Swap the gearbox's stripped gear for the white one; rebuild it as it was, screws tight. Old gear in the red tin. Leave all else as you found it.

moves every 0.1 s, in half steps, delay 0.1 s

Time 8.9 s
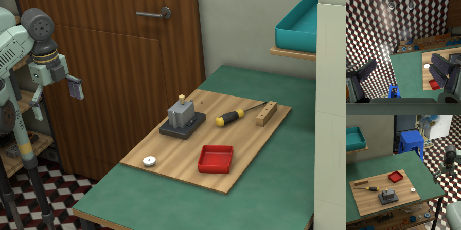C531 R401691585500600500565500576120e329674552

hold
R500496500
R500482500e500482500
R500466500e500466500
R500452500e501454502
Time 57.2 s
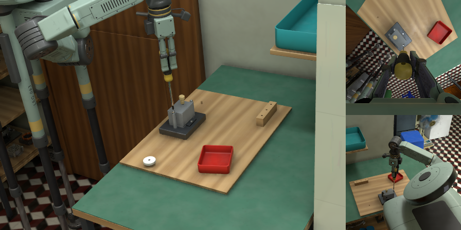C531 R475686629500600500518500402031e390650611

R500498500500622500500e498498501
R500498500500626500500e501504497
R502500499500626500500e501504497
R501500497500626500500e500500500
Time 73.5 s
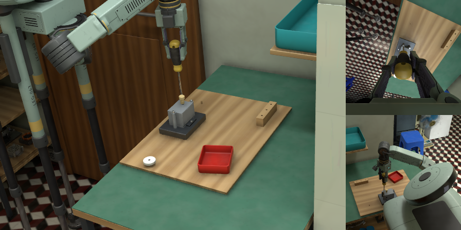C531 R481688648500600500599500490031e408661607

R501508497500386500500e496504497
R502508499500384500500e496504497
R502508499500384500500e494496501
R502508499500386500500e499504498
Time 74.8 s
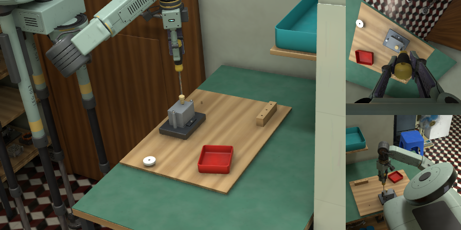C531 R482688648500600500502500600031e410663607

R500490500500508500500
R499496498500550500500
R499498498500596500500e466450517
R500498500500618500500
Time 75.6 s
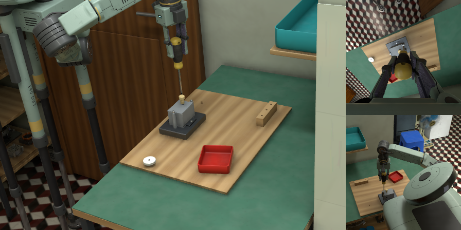C531 R481686648500600499585500552031e403650612

R500500500500626500500e501502497
R499500503500622500500e503504498
R501500502500626500500e502504499
R500500500500624500500e498498501
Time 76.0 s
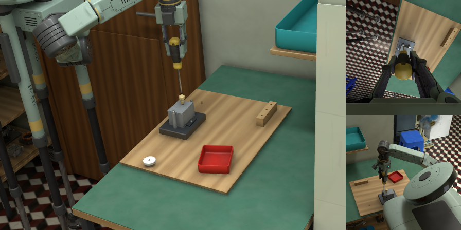C531 R481686648500600500594500466031e403650612

R500500500500624500500e498498501
R500500500500626500500e499502498
R500500500500624500500e503506498
R502498499500626500500e499496503
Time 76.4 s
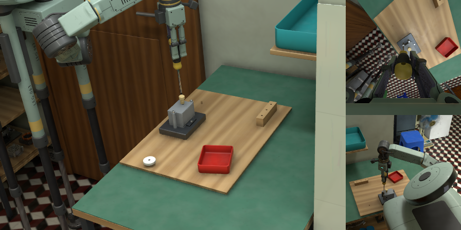C531 R481686648500600500532500405031e403650612

R500498500500626500500e497494504
R500500500500626500500e500498500
R501500502500626500500e504506495
R500500500500622500500e502502499
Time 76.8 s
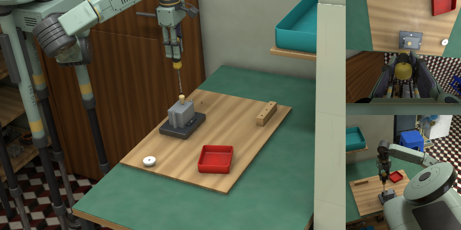C531 R481686648500600500445500416031e402650612

R500500500500624500500e499498503
R500500500500626500500e501498502
R500498500500616500500e503504498
R500500500500574500500
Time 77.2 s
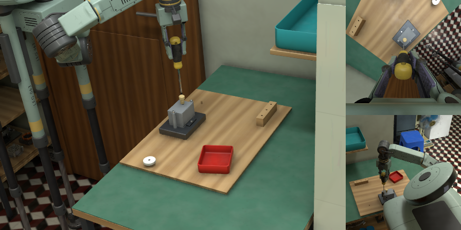C531 R482686648500600500400500490031e403650612

Re502502499
hold
R500498500500500500500
R500500500
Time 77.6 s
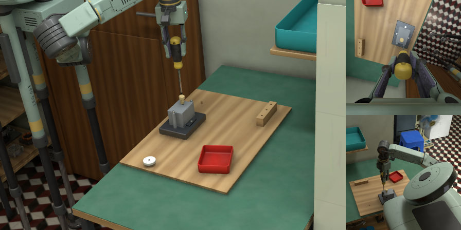C531 R482686648500600500403500523031e403651612

R500504500
R500508500
R500508500
R500508500500492500500
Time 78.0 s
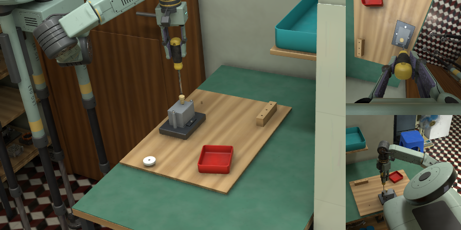C531 R482687648500600500403500523031e403651612

R500506500500452500500
R500504500500406500500
R500506500500382500500
R500506500500376500500e522540486
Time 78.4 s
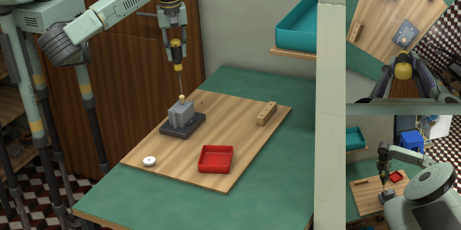C531 R482688648500600500402500478031e405656609

R498506501500378500500e503510496
R498506501500376500500e496500500
R497506499500374500500e501506497
R501506497501374502500e503508496
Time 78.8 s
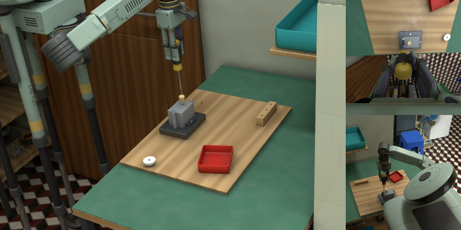C531 R481688648501600500455500411031e407660608

R502506499499376503500e500500500
R500506500498374501500e495494503
R499506498500376500500e497502499
R498506497500376500500e498506497
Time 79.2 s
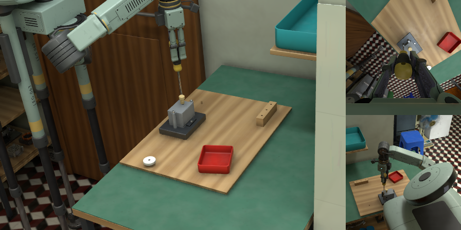C531 R481688648500600500542500409031e408660608

R500508500498376501500e499502498
R502508499498376501500e497494502
R502508499498378501500e500500500
R500508496500374500500e499504498
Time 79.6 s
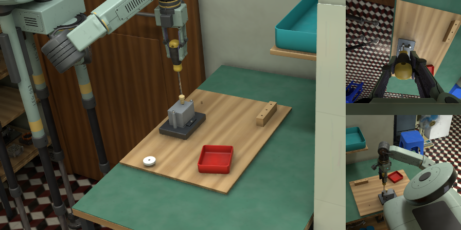C531 R481688648500600500597500474031e408660608

R501508497500374500500e499504498
R501508497500376500500e502504499
R503508501498376501500e502502499
R503508501498378501500e500498500
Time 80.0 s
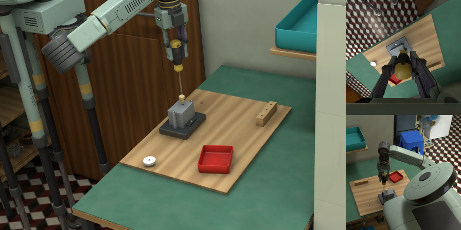C531 R481688648500600500580500560031e408661607

R502508499500374500500e497496502
R502508499500382500500e503510496
R502508499500426500500e507514496
R502508499500470500500
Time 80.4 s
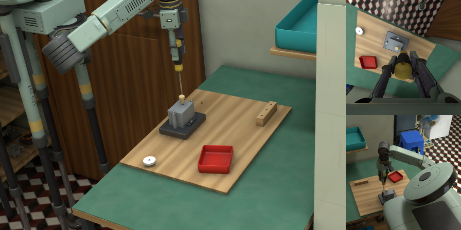C531 R481688648500600500509500600031e408661607

hold
hold
R500498500
R500490500
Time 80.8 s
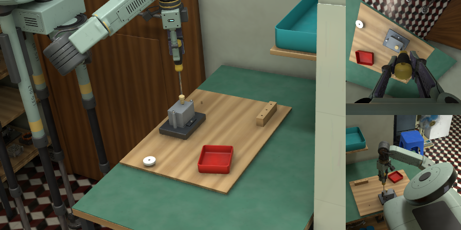C531 R481688648500600500503500600031e409662607

R500486500
R500490500500508500500
R500496500500550500500
R499498498500596500500
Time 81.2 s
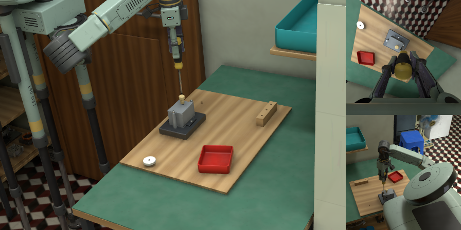C531 R482686648500600500509500600031e409661608

R497498499500618500500e462436526
R500500500500624500500e474456519
R500500500500626500500e488478511
R500500500500624500500e495496503
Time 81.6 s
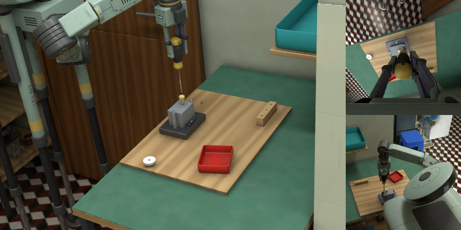C531 R481686648500600500580500560031e403651612

R500498500500624500500e497500499
R500500500500624500500e499502498
R500500500500624500500e497500499
R500500500500624500500e499502498
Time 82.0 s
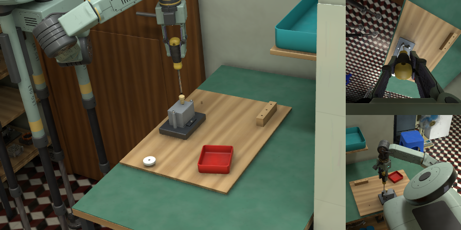C531 R481686648500600500597500474031e403650612

R497498504499622498500e501504497
R497500504499626498500e497498502
R500500500500626500500e497496502
R499500498502626499500e503500501
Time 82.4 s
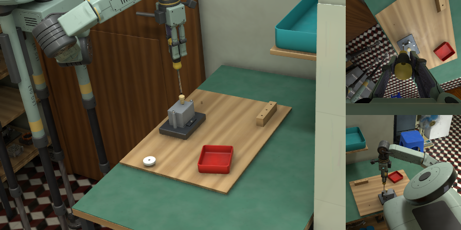C531 R481686648500600500540499409031e402650612

R501500502500622500500e504506495
R501500502500622500500e505506497
R501500502500624500500e499496503
R503500501500626500500e497494504
